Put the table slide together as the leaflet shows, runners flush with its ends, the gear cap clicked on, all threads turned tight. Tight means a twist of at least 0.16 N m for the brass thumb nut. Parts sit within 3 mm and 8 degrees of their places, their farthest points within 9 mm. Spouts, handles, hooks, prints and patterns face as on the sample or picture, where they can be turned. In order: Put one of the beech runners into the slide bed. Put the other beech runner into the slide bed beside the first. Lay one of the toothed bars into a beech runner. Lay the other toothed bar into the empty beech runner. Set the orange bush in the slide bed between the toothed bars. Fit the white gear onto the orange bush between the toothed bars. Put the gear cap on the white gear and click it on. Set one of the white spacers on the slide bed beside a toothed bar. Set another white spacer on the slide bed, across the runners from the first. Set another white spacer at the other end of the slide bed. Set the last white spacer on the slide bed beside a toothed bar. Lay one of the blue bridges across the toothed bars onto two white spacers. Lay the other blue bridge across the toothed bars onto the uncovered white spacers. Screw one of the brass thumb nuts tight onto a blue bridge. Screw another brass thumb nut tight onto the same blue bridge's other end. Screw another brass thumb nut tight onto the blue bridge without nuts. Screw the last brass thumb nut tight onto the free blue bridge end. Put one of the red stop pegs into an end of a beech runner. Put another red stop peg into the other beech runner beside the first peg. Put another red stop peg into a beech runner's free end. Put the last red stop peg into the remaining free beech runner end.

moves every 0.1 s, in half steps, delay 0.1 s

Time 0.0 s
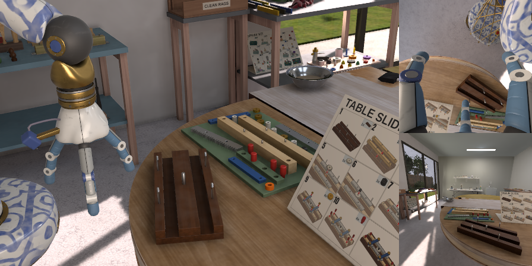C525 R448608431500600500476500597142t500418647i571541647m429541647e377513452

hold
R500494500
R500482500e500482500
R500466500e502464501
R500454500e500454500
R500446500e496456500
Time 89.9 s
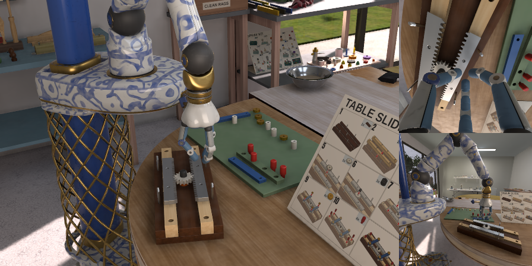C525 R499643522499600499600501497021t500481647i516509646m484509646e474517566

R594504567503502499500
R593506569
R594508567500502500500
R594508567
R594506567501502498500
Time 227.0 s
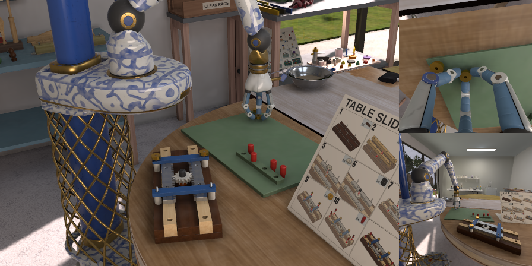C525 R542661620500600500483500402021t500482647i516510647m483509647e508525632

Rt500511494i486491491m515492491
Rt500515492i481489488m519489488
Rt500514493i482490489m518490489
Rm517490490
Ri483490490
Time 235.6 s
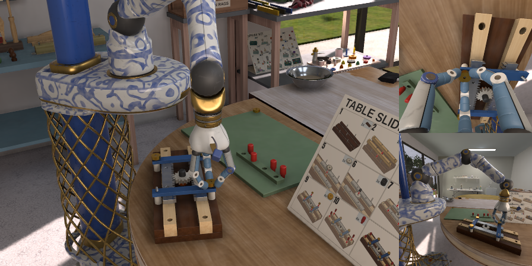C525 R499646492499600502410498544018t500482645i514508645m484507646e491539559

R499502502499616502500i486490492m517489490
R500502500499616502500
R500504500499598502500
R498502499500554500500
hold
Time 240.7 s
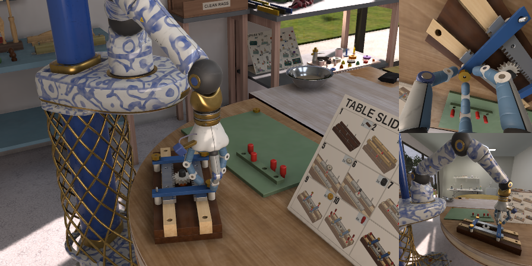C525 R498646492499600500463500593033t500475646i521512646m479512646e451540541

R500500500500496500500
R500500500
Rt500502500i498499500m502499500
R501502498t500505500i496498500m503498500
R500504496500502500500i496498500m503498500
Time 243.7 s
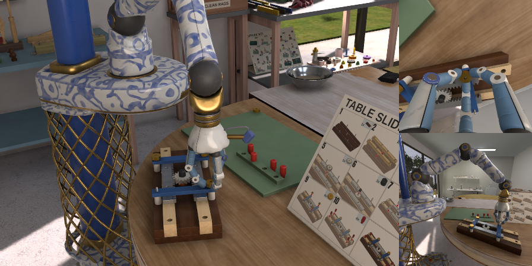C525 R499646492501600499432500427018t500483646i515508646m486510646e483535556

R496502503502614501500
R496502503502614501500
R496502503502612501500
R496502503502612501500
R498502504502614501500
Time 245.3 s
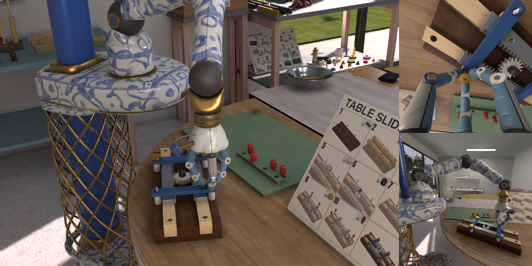C525 R499646492500600499484501599018t500483646i514508646m483509646e499544564

R500500500502488501500t500499500i501500500m499501500
R500500500502474501500t500498500i502500500m499501500
R500498500502438501500t500498500i502501500m498501500
R500496500500406500500t500494500i505502500m496503500
R500496500501388498500t500494500i505503500m497502500
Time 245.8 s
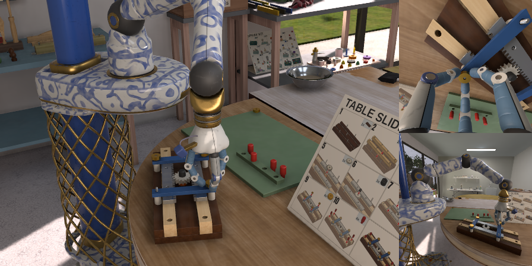C525 R499646492499600500462500592023t500480647i516509646m481510646e498543563

R500498500501384498500
R500498500500384500500t500499500
R500498500500384500500i501501501
R500498500501384498500
R501498498501384498500
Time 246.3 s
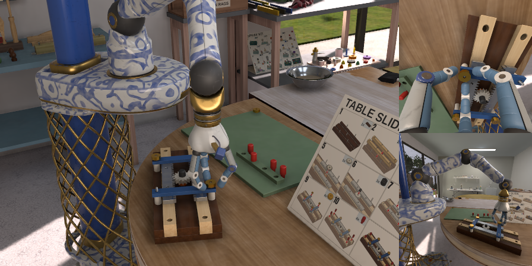C525 R499645492500600500400500505033t500475647i521512646m479512647e489538559

R500500500500386500500
R500498500498386499500
R500500500501384498500
R500498500501384498500
R500498500500384500500
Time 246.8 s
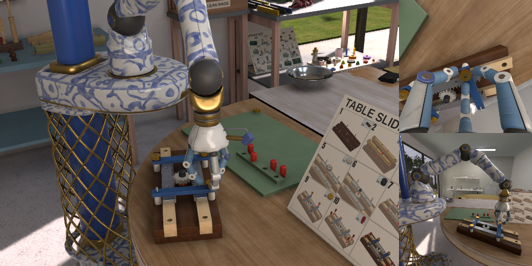C525 R499645492500600500437500423033t500475647i521512647m479512647e483535556

R500498500500384500500
R500500500500384500500
R500500500501386498500
R500500500501384498500
R500498500498384499500
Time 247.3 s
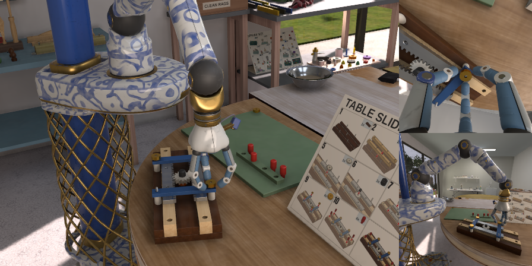C525 R499646492500600500535500406033t500475647i521512647m479512647e475534552

R500498500498384499500
R502498501500386500500
R500500500500386500500
R500500500500384500500
R500500500500384500500
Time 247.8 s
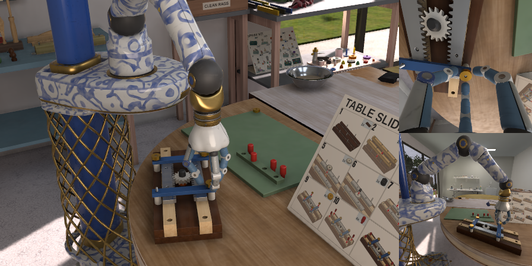C525 R499645492500600500599500483033t500475647i521512647m479512647e467534548

R500498500498384499500
R500500500498384499500
R500498500498386499500
R500498500500384500500
R500498500500384500500
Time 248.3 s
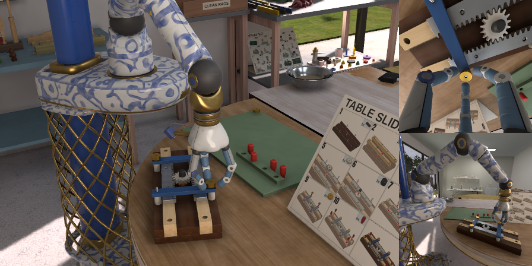C525 R499645492500600500564500577033t500475647i521512647m479512647e459536545

R500500500498384499500
R500500500498392499500
R500500500500430500500
R500500500500472500500
hold
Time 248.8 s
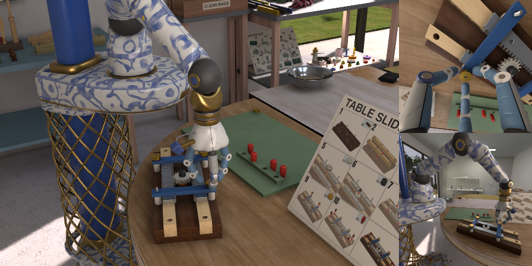C525 R498645492499600500479500598033t500475647i521512647m479512647e453539542

hold
Rt500503500i497498500m502499500
R500502500t500505500i495497500m504498500
R499504502500504500500t500505500m504498500
R499504502500514500500t500505500i495497500m504498500
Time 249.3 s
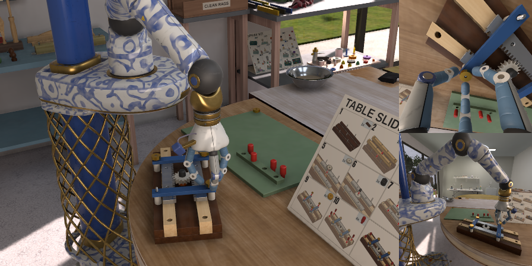C525 R498646492499600500476500597029t500478647i519511647m480511647e453539542

R500500500500530500500t500505500i495497500m504498500
R500500500500562500500t500505500i495497500m504498500
R500500500502590501500t500503498i495497497m504497498
R500500500502606501500t500508496i488493493m511493494
R500502500500608500500t500513492i482490488m517489489
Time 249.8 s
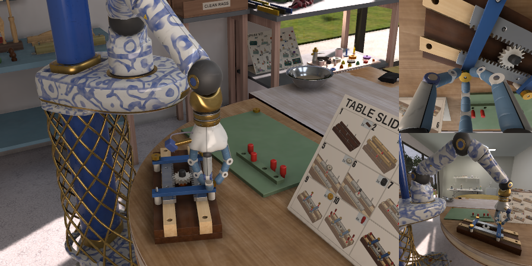C525 R498646492499600500527500596020t500482647i515509647m484510647e457537544

R498500499500608500500t500514493i480489488m518488489
R498500499502608501500
R498498499502608501500i482489489
R498498499500608500500
R496500498501606498500
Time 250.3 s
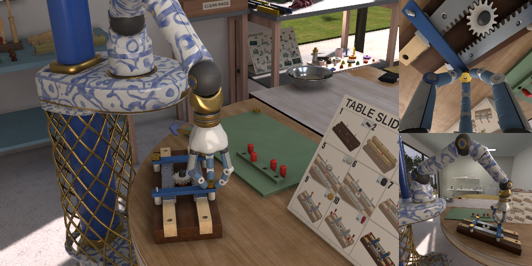C525 R499646492500600500591500540018t500484646i514509646m485510646e463535546

R496500498501608498500
R497500501502608501500
R497500501502608501500
R496500500502608501500
R496500500500606500500m515487490
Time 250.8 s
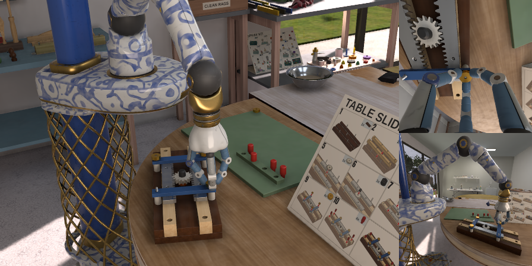C525 R499646492501600500585499447018t500484646i514509646m486510646e470534550

R497500501501608503500
R496500503501608503500
R496500503502608501500
R496500503500608500500
R496502503502608501500
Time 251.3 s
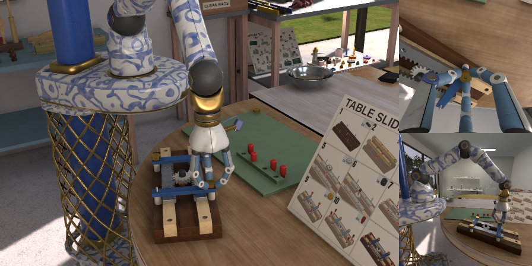C525 R499646492501600499505499400018t500484646i515509647m486510646e479534554

R496502503502608501500
R496502503502608501500
R496502503500608500500
R496502503499608502500i480490488m513487491
R496502503501606503500
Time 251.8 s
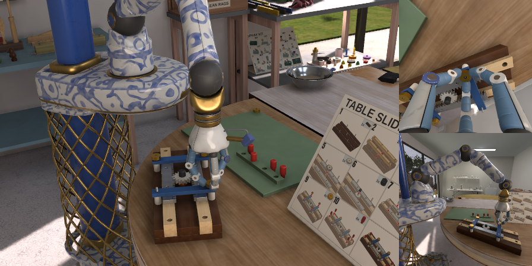C525 R499646492501600499420500439018t500483646i515508646m486510646e486536557

R499502502502590501500
R499500502500574500500
R499500502500564500500i480492489m512485491
R497502501502562501500
R497502501502562501500
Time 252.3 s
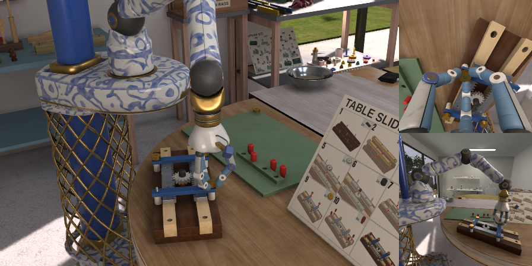C525 R499646492500600499401500517018t500482646i515506646m486510645e493540561

R497500501499560502500i479494489
R497500501499546502500
R500500500500494500500m511484491
hold
hold
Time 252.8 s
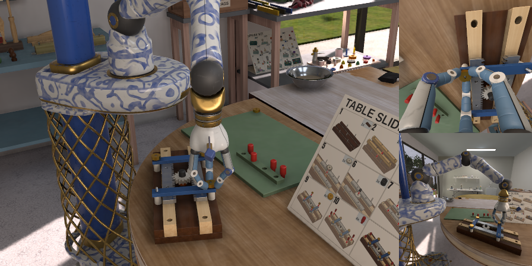C525 R499646492500600499409500541018t500482646i515506646m486509645e494540561

hold
hold
R500500500500520500500
R500500500500540500500t501515492i479494489m511484491
R498500499500552500500
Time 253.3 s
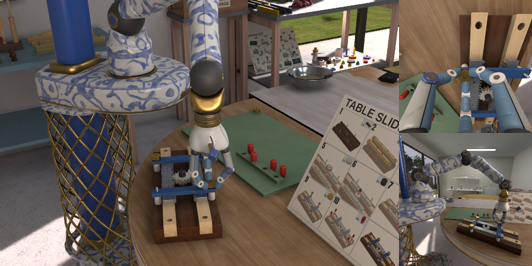C525 R499646492500600500410500544018t500482646i515506646m486509646e494540561

R498500499500550500500
R498500499500538500500t501515493i477497489m510483491
R497500501500526500500
R500500500500498500500
Rt501516493i478500490m511482491
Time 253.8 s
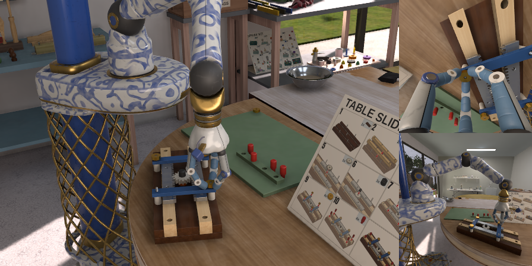C525 R500646492500600499432500573018t500482646i515504646m485509646e496542562

hold
hold
Rt501515493m512481490
R501500503500502500500
R501500503500520500500t501515492i478500489
R501500503500542500500
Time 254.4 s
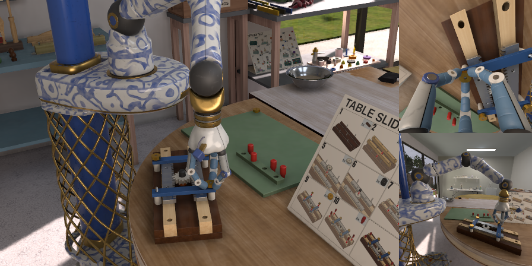C525 R500646492500600499432501573018t500483646i514505646m484509646e496542562

R501500503500554500500
R501500503500556500500t501514493i477502490
R500500500500496500500t501514493i476504489m511479489
hold
hold
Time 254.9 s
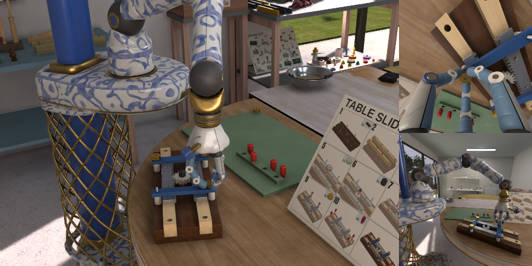C525 R499646492500600500444500583017t500484646i514504645m484509646e497543563

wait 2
Rt501512494i481503492m512483491
Rt500505498i493500497m505493497
Rt500499500i500501500m499500500
Rt500499500i501501500m499500500
Rt500498500i500502500m498500500
Rt500498500i500502500m497500500
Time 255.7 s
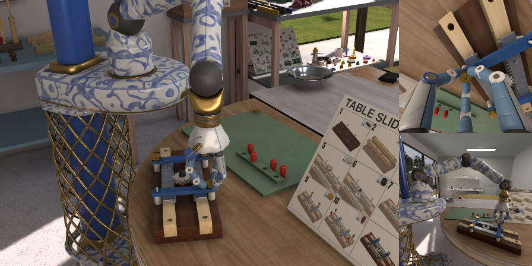C525 R500646492500600499445501583021t500482646i517504646m483511646e497543563

Rt500496500i502503500m496501500
Rt500497500i502504500m497501500
Rt500499500m499500500
R500498500i501501500
Rt500499500i502502500
Ri502502500
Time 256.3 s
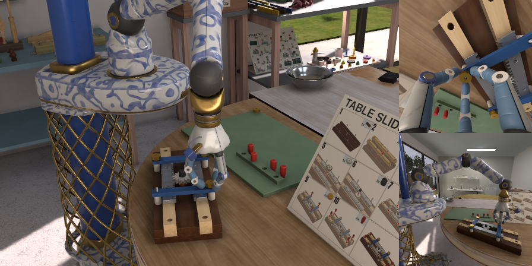C525 R500646492500600499445501583027t500479646i519508646m480511646e497543563

Ri501503500
Rt500499500m500501500
Ri500502500
hold
R499490502
R502478505500498500500
R507466526500490500500
R514458552500480500500
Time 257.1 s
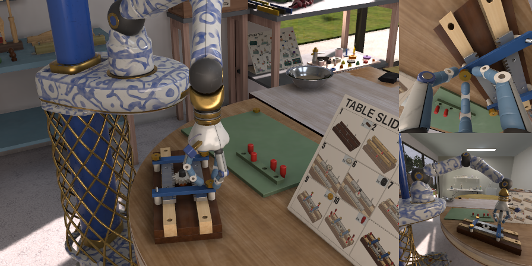C525 R500644492500600499444501583030t500477646i520511646m480512646e497541564

R523462579500468500500
R529476598502460501500
R531490607502458501500
R531498612502456501500
R532504610502456501500
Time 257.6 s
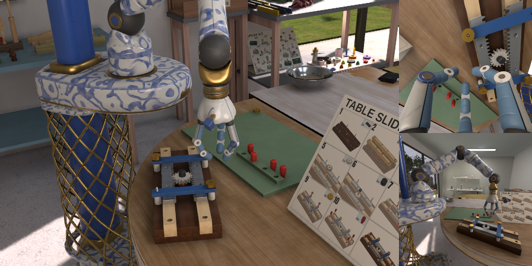C525 R507637515501600499421501562031t500477646i520511646m480512646e498524582

R532508610502456501500
R532510610502456501500
R532510610502458501500
R530510609500458500500
R530512609500458500500
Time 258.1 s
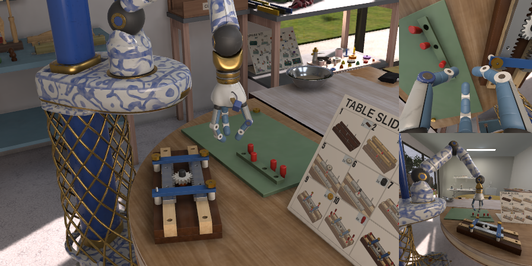C525 R514639541500600499405501530031t500477646i520511646m480512646e497517594

R531512607502456501500
R533512608502456501500
R531510607502458501500
R530510609500458500500
R530510609500458500500
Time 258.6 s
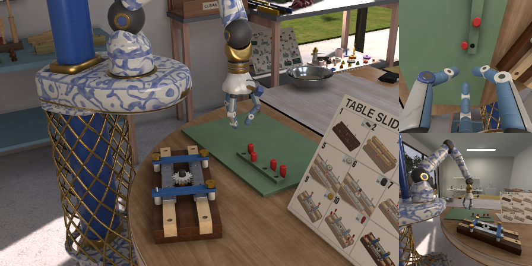C525 R523642569500600499400500492031t500477646i520511646m480512646e497512608

R532512610502458501500
R533512608503458499500
R531512607503456499500
R531512607500456500500
R531512607500458500500
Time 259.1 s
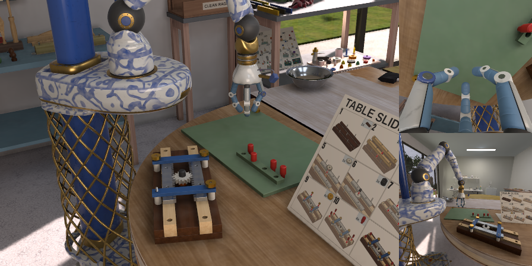C525 R532646601500600500413500451031t500477646i520511646m480512646e498513625

R531514607502458501500
R531518607503458499500
R528520599501462498500
R523520588501466498500
R518518563503476499500
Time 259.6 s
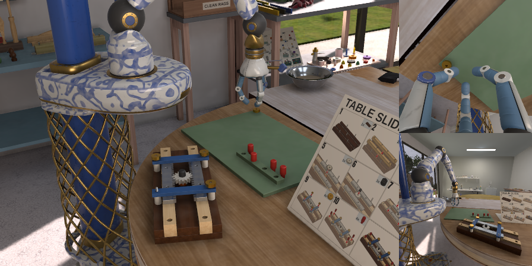C525 R540650625500600499434499425031t500477646i520511646m480512646e499517636

R511518537502486501500
R505512516500494500500
hold
hold
hold
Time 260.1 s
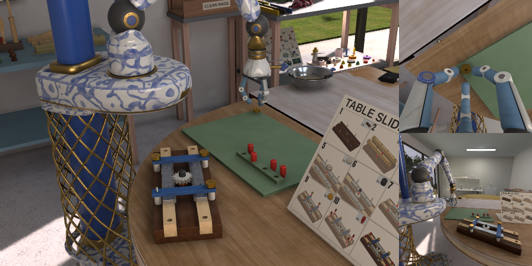C525 R542653635500600499444499417031t500477646i520511646m480512646e501521641

hold
hold
R498512499
R498526499
R500532500
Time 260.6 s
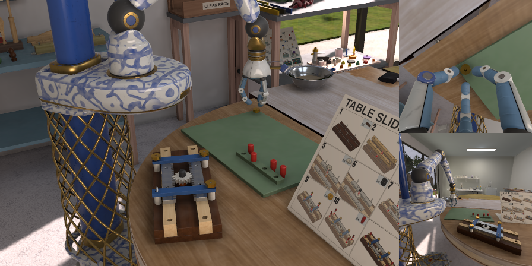C525 R542656635500600500444500417031t500477646i520511646m480512646e503522641

R500528500
R498520499
R500514500
hold
R500502500
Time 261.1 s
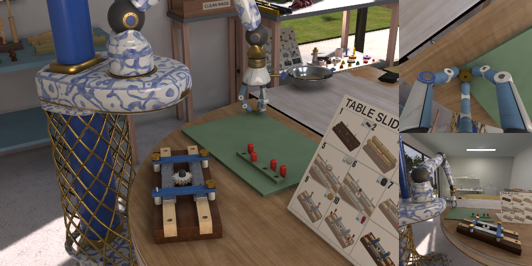C525 R542661635500600500444500417031t500477646i520511646m480512646e505526641

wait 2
Rt500502500i499500500m502499500
Rt500504500i497498500m504498500
hold
Rt500504500i497498500m504497500
Rt500504500i497498500m504497500
Ri497498500m504497500
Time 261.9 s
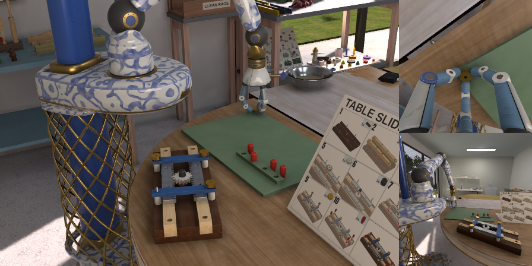C525 R542661635500600500444500417022t500482646i517510646m484510647e505526641

Rt500502499i497499499m503498498
Rt500507496i490495495m510494494
Rt500513494i484491491m517490490
Rt500514493i482490490m518489489
Ri484490490
